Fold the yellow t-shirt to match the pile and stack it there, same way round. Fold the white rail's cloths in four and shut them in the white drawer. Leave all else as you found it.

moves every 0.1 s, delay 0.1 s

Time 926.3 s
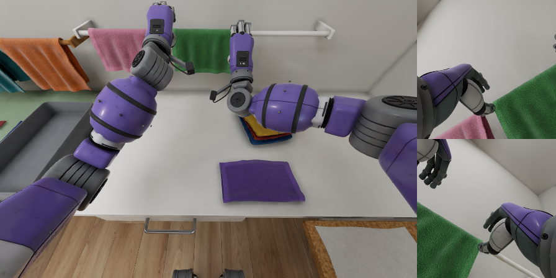C552 R519545386500508600500400508037t515521624i521573626m504573626r487574622e579547293 L473539388499541591500591459038t515480624i521427626m504427626r487426622e431577281 E500552

R501502515 L501506513
R501502515501500500500 L501506513
R501502515 L500506514501500500500
R500502514 L501506513
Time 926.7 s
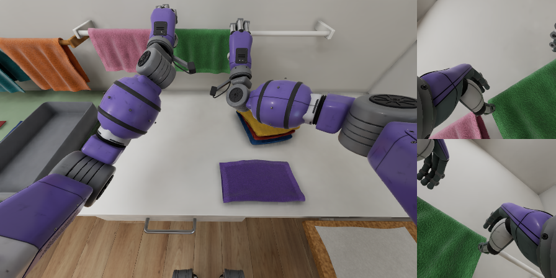C552 R520546393500507600500400507037t515521624i521573626m504573626r487574622e574548294 L473542393499541591500591459038t515480624i521427626m504427626r487426622e435576283 E500552

R500501508e493497503 L501504508
R500500502
hold
hold
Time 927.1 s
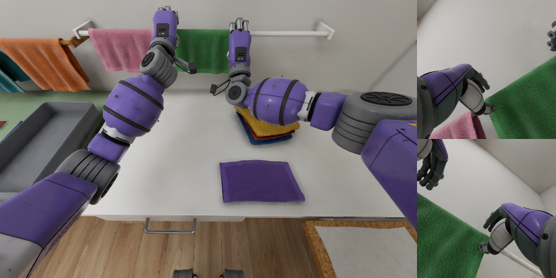C552 R520546395500507600500400507037t515521624i521573626m504573626r487574622e572548295 L473543395500541591500591459038t515480624i521427626m504427626r487426622e436576283 E500552

hold
R500500502 L500501502
R500500504 L500502504
R500500505 L500502505
R500500505 L500501504
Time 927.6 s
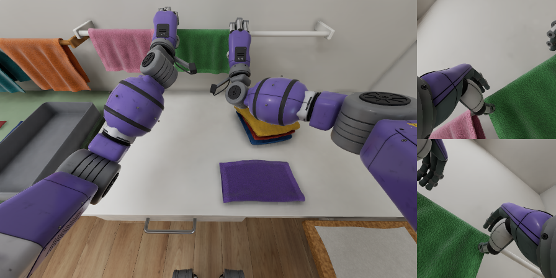C552 R520546396500507600500400507037t515521624i521573626m504573626r487574622e571548295 L473544397499541591500591459038t515480624i521427626m504427626r487426622e437576284 E500552

R500500505 L499502504
R500500505 L499502504
R500500505 L500502505
R500500505 L500502505
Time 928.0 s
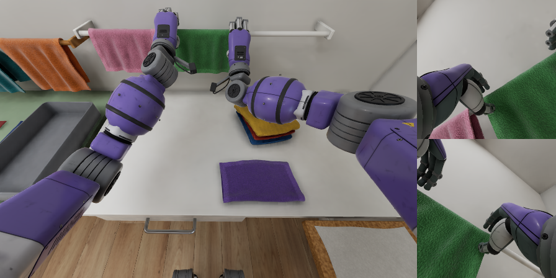C552 R520546398500507600500400507037t515521624i521573626m504573626r487574622e570548296 L473544398499541591500591459038t515480624i521427626m504427626r487426622e438575284 E500552

R500500505 L500502504
R500500505 L500502504
R500500505 L500502505
R500500504 L500502505
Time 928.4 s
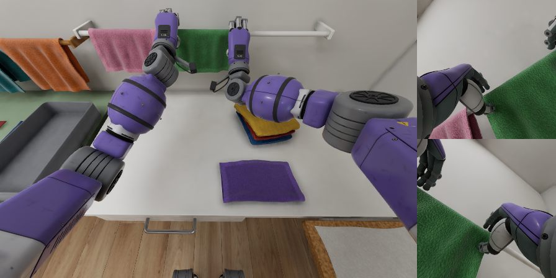C552 R520546400500507600500400507037t515521624i521573626m504573626r487574622e568548296 L473545400500541591500591459038t515480624i521427626m504427626r487426622e439575285 E500552

R500500505 L500502505
R500500505 L500502504
R500501505 L500502504
R500501504 L500502504
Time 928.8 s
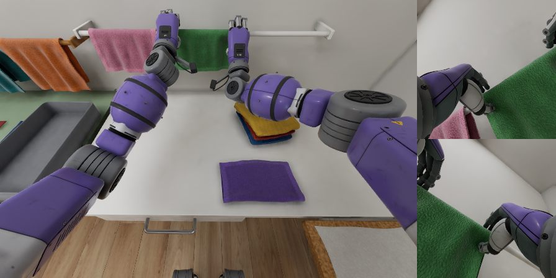C552 R520546403500507600500400507037t515521624i521573626m504573626r487574622e566548297 L473546402499541591500591459038t515480624i521427626m504427626r487426622e441574285 E500552

R500501503
R500500501 L500500501
hold
hold
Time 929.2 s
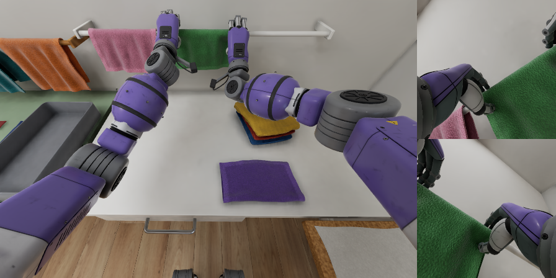C552 R520547403500507600500400507037t515521624i521573626m504573626r487574622e565548297 L473546403499541591500591459038t515480624i521427626m504427626r487426622e441574286 E500552

hold
hold
hold
hold
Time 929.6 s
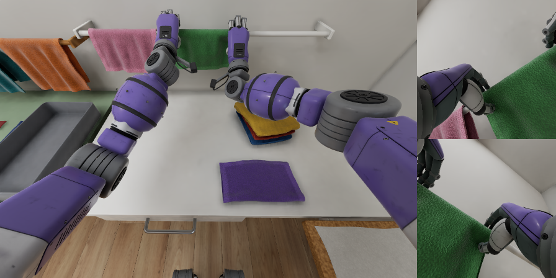C552 R520547403500507600500400507037t515521624i521573626m504573626r487574622e565548297 L473546403499541591500591459038t515480624i521427626m504427626r487426622e441574286 E500552

hold
hold
Rt500505500i500494500m500494499r500494500 Lt500495500i500506500m500506500r500505500
hold
Rt500505500i500494500m500494500r500494500 Lt500495500i500506500m500506500r500505500
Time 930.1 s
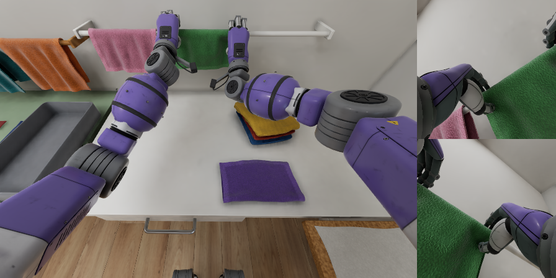C552 R520547403500507600500400507030t515524624i521569626m504569625r487569622e565548297 L473546403499541591500591459030t515476624i521431626m504431626r487430622e441574286 E500552

Rt500504500i500494500m500495500r500494500 Lt500495500i500506500m500506500r500505500
Rt500504500i500494500m500495500r500494500 Lt500496500i500506500m500506500r500505500
Rt500504500i500494500m500495500r500494500 Lt500495500i500507500m500506500r500505500
Rt500504500i500493500m500495500r500494499 Lt500495500i500507500m500506500r500505500
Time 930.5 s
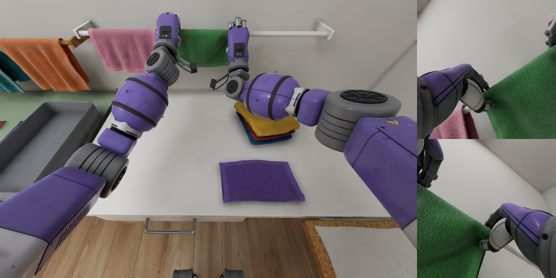C552 R520546403500507600500400507020t515529624i521564626m504564626r487563622e565548297 L473546403499541591500591459020t515472625i521437626m504437626r487436622e441574286 E500552

Rt500504500i500492499m500494499r500494499 Lt500494500i500508499m500507499r500505500
Rt500504500i500491499m500493499r500498499 Lt500493500i500510499m500508499r500505500
Rt500505500i500495499 Lt500495499i500506498m500504498r500506500
Rt500506499m500496499 Lt500489497i499510497m501506497r500510500
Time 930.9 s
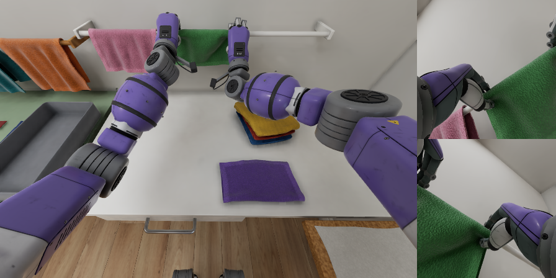C552 R520546403500506600500400506015t515531625i521561627m503561627r487560622e565548297 L473546403500540591500591460019t515473626i522439627m503439627r487441622e441574286 E500552

Rm500498499 Lt501483496i499513496m501508497r500503499
Rt501507498i499491497m501496498 Lt501481495i499514496m501509497r501505498
Rt501511497i499488497m501494498 Lr501506497
Rt501514496i499487496m501493497 Lr501504498
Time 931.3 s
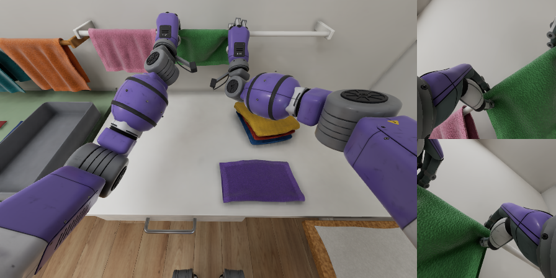C552 R520546403500506600500400506014t515532625i521561627m504561626r487561622e565548297 L473546403500540591500591460017t515472626i522440627m504440627r487442623e441574286 E500552

Ri499487496
hold
hold
hold
